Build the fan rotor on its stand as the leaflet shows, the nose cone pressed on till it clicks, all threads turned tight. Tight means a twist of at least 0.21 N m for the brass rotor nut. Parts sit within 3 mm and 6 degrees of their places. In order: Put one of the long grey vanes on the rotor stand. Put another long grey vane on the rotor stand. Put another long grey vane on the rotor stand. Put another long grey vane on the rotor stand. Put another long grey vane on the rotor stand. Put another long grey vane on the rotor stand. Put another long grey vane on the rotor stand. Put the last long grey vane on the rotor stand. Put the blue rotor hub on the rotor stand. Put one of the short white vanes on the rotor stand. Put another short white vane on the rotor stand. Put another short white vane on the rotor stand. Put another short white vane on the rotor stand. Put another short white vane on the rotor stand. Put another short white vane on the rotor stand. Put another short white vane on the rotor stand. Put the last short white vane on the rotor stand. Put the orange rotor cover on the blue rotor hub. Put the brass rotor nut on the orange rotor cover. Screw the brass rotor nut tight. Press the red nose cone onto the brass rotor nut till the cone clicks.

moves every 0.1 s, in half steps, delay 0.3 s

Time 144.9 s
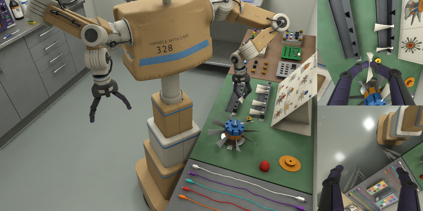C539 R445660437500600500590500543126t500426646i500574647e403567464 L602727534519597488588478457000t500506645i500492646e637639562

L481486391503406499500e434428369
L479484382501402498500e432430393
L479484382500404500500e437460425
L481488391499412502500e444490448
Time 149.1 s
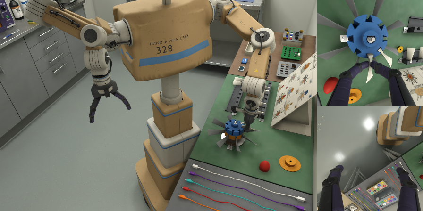C539 R445660437500600500590500543126t500426646i500574647e402567464 L594731479508597524536475590000t500506645i500492646e602630502

L500508504
L500506504
hold
hold
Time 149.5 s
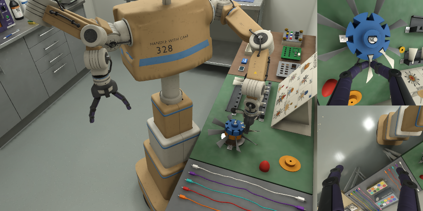C539 R445660437500600500590500543126t500426646i500574647e402567464 L594733479508597524537475590000t500506645i500492646e601631502

Lt500479488i500532479
Lt500489495i500517492
Lt500501500i500500501
Lt500502500i500498500
Lt500504500i500496500
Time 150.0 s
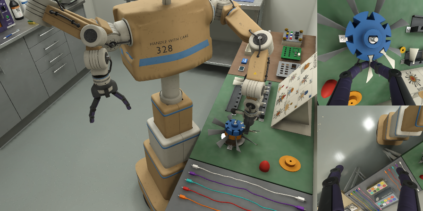C539 R445660437500600500590500543126t500426646i500574647e402567464 L594734479508597524537475590000t500507645i500491646e600632502

Lt500504499i500496499
L501498503t500503500
Lt500503500
Lt500503501i500499501
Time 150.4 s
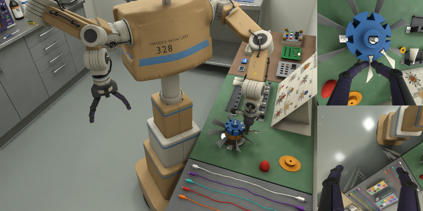C539 R445660437500600500590500543126t500426646i500574647e402567464 L594734479508597524537475590005t500510646i500488646e600632502

L501494503i500499501
L501490503
L500482500t500501500
L499470497
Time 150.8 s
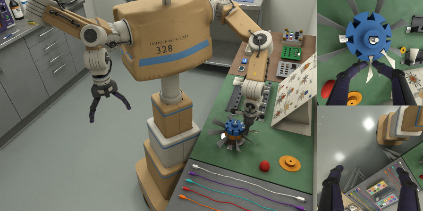C539 R445660437500600500590500543126t500426646i500574647e402567464 L594734479508597524536475590011t500514645i500486646e600632502

L500458504500506500500
L503452515500514500500
L507452532498526499500
L513454554499538497500e544452520
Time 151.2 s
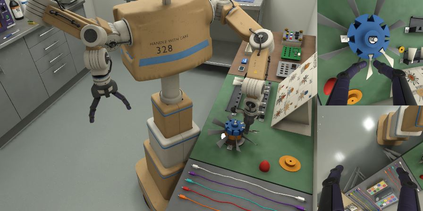C539 R445660437500600500590500543126t500426646i500574647e402567464 L593731478508597524537475590013t500515646i500485647e601630502

L521464576499552497500
L527476598499566497500
L535488612498574499500
L541494618498578499500
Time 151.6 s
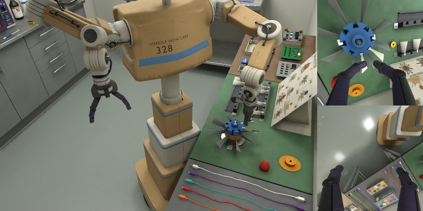C539 R445660437500600500590500543126t500426646i500574647e402567464 L595721484513597521552476582013t500515646i500485647e609621505

L545498620498580499500
L550498623496584500500
L545498611496576500500e579518637
L535498589497560501500e564520651
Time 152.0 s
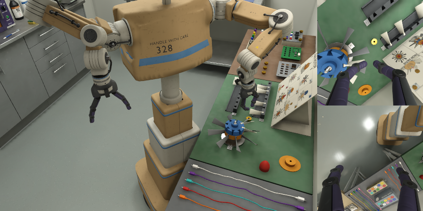C539 R445660437500600500590500543126t500426646i500574647e402567464 L603718506523597508586476544013t500515646i500485647e623616517

L530498577497552501500e547516681
L526500572497550501500e520514712
L521498572497548501500e488500723
L520498574497548501500
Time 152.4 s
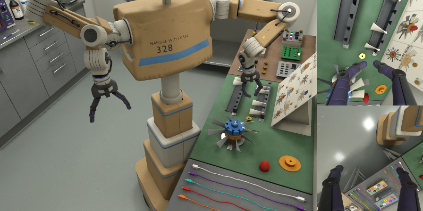C539 R445660437500600500590500543126t500426646i500574647e402568464 L612718530522597491597477489013t500515646i500485647e641620556

L521496572497548501500
L518498582496556502500
L514500593494564503500e418438624
L511504607494572503500e426438587
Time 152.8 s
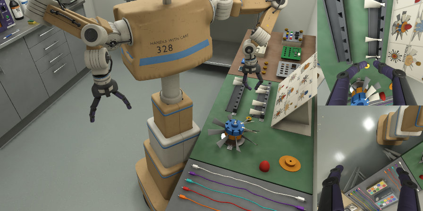C539 R445660437500600500590500543126t500426646i500574647e402567464 L617718546517597483587477456013t500515646i500485647e634617598

L508512615496578502500
L506524616495578504500
L506534619497578505500
L508542612500574504500
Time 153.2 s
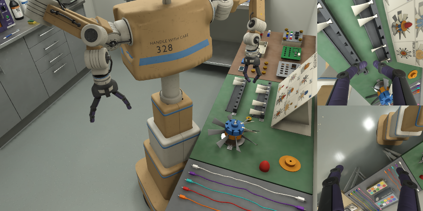C539 R445660437500600500590500543126t500426646i500574647e403567464 L619720566504597476558478421013t500515646i500485647e618605618

L511550607500572504500
L512552596500566504500
L512542571502550501500e555544435
L510538556503540499500
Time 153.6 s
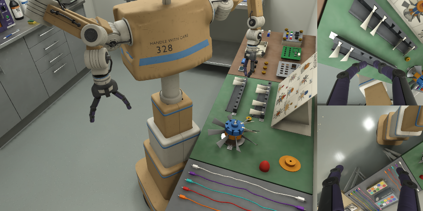C539 R445660437500600500590500543126t500426646i500574647e403567464 L620726588489596476514477404013t500515646i500485647e619604617

L500538544503532502500
L497542533502524501500
L495538518500514500500
L490532506
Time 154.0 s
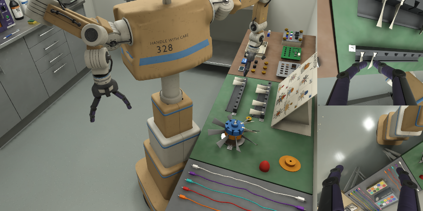C539 R446660437500600500590500543126t500426646i500574647e403567464 L623738607477596484472478407013t500515646i500485647e632617600

L491526500501502498500e499532490
L494520499e497518498
L494512499e497514501
L496506500e498510499
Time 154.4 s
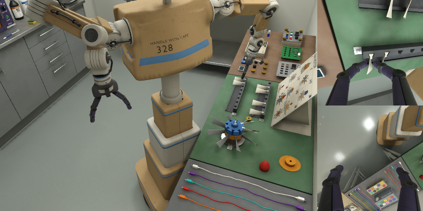C539 R446660437500600500590500543126t500426646i500574647e403567464 L621746610475596486464478409013t500515646i500485647e634629595

Le499506502
hold
L497498501
hold
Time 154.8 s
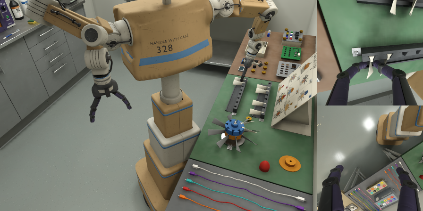C539 R446660437500600500590500543126t500426646i500574647e403567464 L621749609475596487464478409013t500515646i500485647e633631594

Lt500497500i500503500
Lt500495500i500505500
hold
Lt500495500i500505500
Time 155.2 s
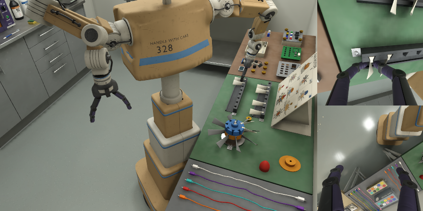C539 R446660437500600500590500543126t500426646i500574647e403567464 L621749609475596487463478409013t500515646i500485647e633631595

Lt500495500i500505500
Lt500498500i500505500
Lt500493497i500511495
L499498502t500484491i500524486
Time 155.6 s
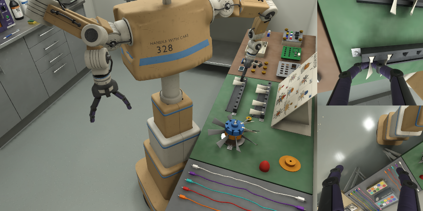C539 R446660437500600500590500543126t500426646i500574647e403567464 L621749609475596487463478409003t500510646i500490647e633631595

Lt500476485i500534476
L499494502t500476485
L499488502t500476486i500534477
L499480502
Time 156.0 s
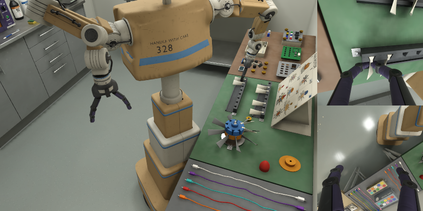C539 R446660437500600500590500543126t500426646i500574647e403567464 L621749609475596487464478409000t500508646i500493646e633631595

L499470502
L498458499498498499500
L495450493498494499500
Re500500500 L490442476500488500500e494430522
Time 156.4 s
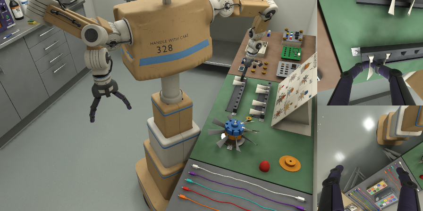C539 R446660437500600500590500543126t500426646i500574647e403567464 L621747609475596487463478409000t500508645i500493646e633628595

L487440458499480502500
L483442440499472502500
L479444419499462502500
L476448404499452502500
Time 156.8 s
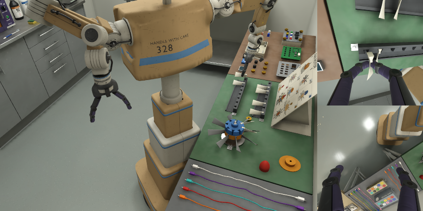C539 R446660437500600500590500543126t500426646i500574647e403567464 L620736606477596486469479407000t500508645i500493646e633612601

L477452390497446501500
L476458383498444499500
L480466381500444500500
L482474377499442502500
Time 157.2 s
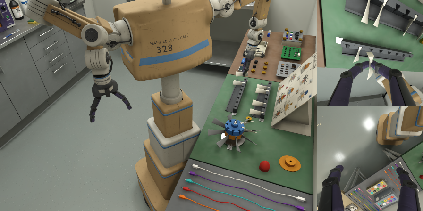C539 R446660437500600500590500543126t500426646i500574647e403567464 L616725587482596478499478402000t500508645i500493646e629600603

L483480376497440501500
L480488376497440501500
L478494377499440502500
L473498381500440500500
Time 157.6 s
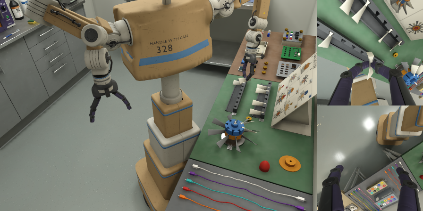C539 R445660437500600500590500543126t500426646i500574647e403567464 L613719564491596473535478409000t500508645i500493646e630600603

L470498391500444500500
L467498403500450500500e517616369
L464500409500450500500e505598326
L463500410501452498500e487564291
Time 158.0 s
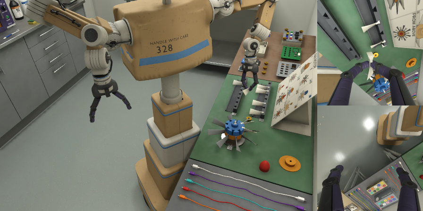C539 R445660437500600500590500543126t500426646i500574647e403567464 L609717537503596471571478433000t500508645i500493646e636617594

L459500406502452497500e465512262
L457498402504448498500e436466264
L457498397505444496500e414442290
L457500397504442498500e401440338
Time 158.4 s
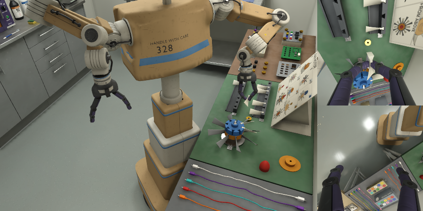C539 R446660437500600500590500543126t500426646i500574647e403567464 L602717516512595473590478462000t500508645i500493646e638637561

L455504396501442498500e393446373
L460510404500448500500e399456406
L468516418500456500500e415476436
L480522438500468500500e438504463
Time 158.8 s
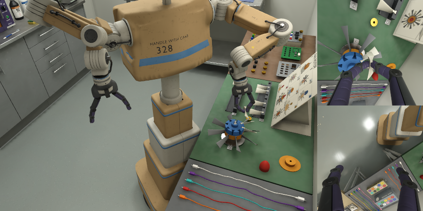C539 R445660436500600500590500543126t500426646i500574647e402567464 L593718493523596481597477500000t500508645i500493646e622627517

L487524458497478501500
L494524478497488501500
L499520493
L500514500
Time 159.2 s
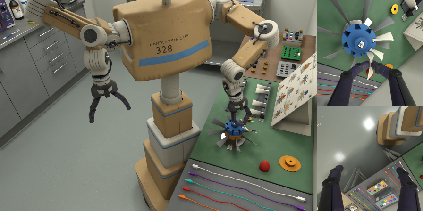C539 R445660437500600500590500543126t500426646i500574647e402567465 L586722473529595491591476534000t500508645i500493646e601624500

L501506503500500500500
hold
hold
hold
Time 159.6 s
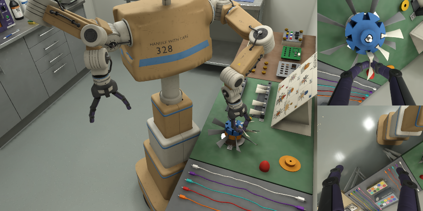C539 R445660437500600500590500543126t500426646i500574647e402567465 L585726471529595491590476537000t500508645i500493646e599626500

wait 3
L501498503500498500500
L499500502504498500500
L499502502
L499506502
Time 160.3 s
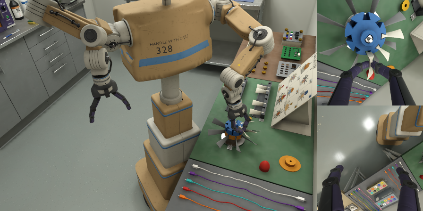C539 R445660437500600500590500543126t500426646i500574647e402567465 L585727471529595492590476537000t500508645i500493646e599627500

L501508503
L501508503
L500508504
L499510506
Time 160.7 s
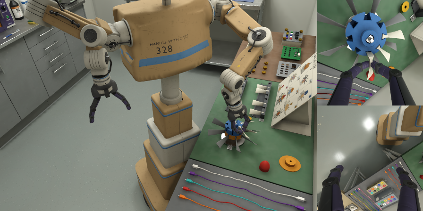C539 R445660437500600500590500543126t500426646i500574647e402567465 L585728471529596494589475537000t500508645i500493646e598628500

L500510504
L500510504
L502508505
L502508505
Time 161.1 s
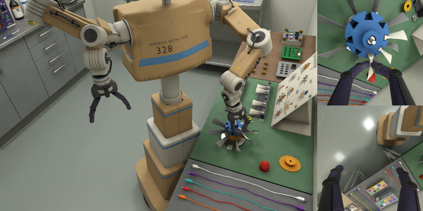C539 R445660437500600500590500543126t500426646i500574647e402567465 L585730471529595494589475537000t500508645i500493646e597630500

L500510504
L500510504
hold
hold
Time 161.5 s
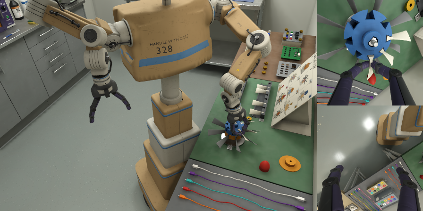C539 R445660437500600500590500543126t500426646i500574647e402567465 L585733471529595494589475537000t500508645i500493646e597631500

hold
Lt500488494i500519490
Lt500501500i500501500
Lt500502500i500498500
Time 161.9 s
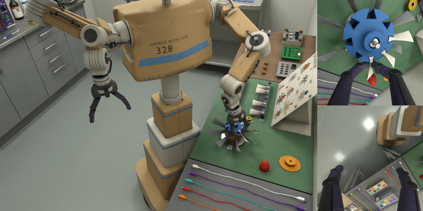C539 R445660437500600500590500543126t500426646i500574647e402567465 L585734471529595494589475537000t500508645i500493646e597632500

Lt500504500i500496500
Lt500505500i500494500
Lt500506500i500494500
L502498501t500503500i500496500
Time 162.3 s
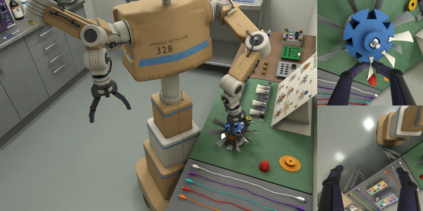C539 R445660437500600500590500543126t500426646i500574647e402567465 L585734471529596494589475537004t500511646i500490646e597632500

hold
L501496503
L498490503
L496480502
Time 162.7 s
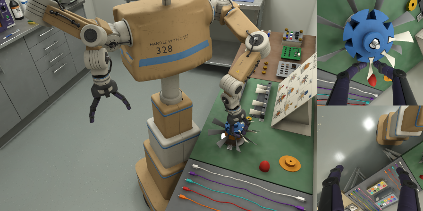C539 R445660437500600500590500543126t500426646i500574647e402567465 L585734471529596494589475537014t500516646i500485646e597632500

L495470504
L495458509502502501500
L497448517502506501500
L502442529500514500500e524446502
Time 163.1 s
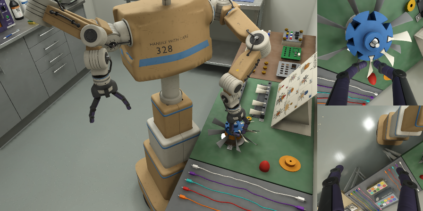C539 R445660437500600500590500543126t500426646i500574647e402567465 L584731471529596494589475537014t500516646i500485646e597631500

L511444545500524500500e533434507
L523452566500534500500e548444520
L537464585500544500500
L550478599502552501500
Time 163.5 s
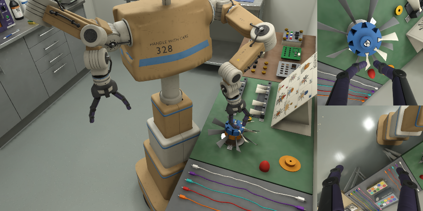C539 R445660437500600500590500543126t500426646i500574647e402567465 L584720475528596491592476530014t500516646i500485646e601623500

L558492609502558501500e603500586
L560498610500558500500e610518618
L558498604500556500500e612520655
L556498600502554501500e600518701
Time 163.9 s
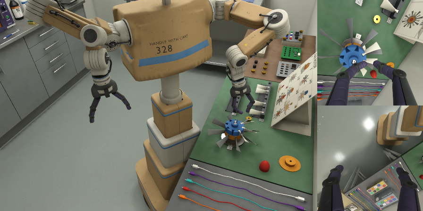C539 R445660437500600500590500543126t500426646i500574647e402567464 L594714496522596481597476491014t500515646i500485646e621614514

L551498593500550500500
L546500593500550500500
L542500597500552500500
L537498609500558500500e447486732
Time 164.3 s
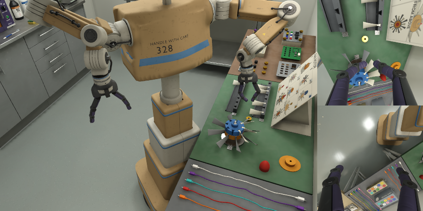C539 R445660437500600500590500543126t500426646i500574647e402567465 L604714515513596475588477458014t500515646i500485646e638618542

L532498617498562499500e424468696
L524500624498562499500e414458651
L516506626500562500500e416464611
L506516623500562500500
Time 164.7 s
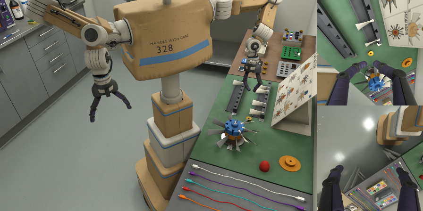C539 R446660437500600500590500543126t500426646i500574647e402567464 L613715540500596471560477424014t500515646i500485646e631616603

L504530619500560500500
L505542618500558500500
L508550612500556500500
L511558607502554501500e516512488
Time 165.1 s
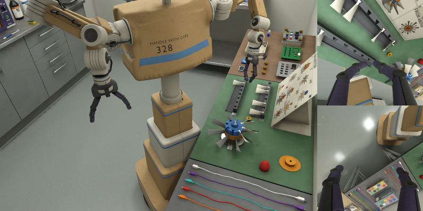C539 R445660437500600500590500543126t500426646i500574647e403567464 L615717563490596473527477406014t500515646i500485646e618610618

L510554588503546499500e522524481
L508540560501532498500
L507526536501518498500e521514480
L507520529501514498500e547500446
